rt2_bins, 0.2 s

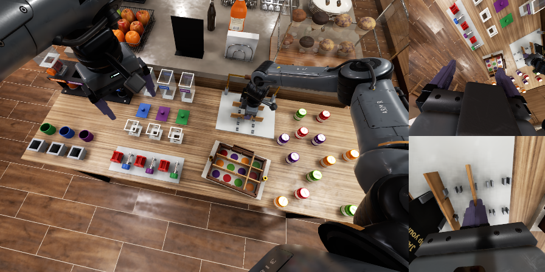R 450 -484 800, 0 0 -100, -68 73 0, 4. L 508 -49 1244, 0 0 -100, 0 -100 0, 94. Base. Camera 207 -36 1605, 32 -24 -91, -60 -80 0

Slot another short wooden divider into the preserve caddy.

0 128 128 142 128 128 128 255 128 128 128 128 128 128 0 128 128 128
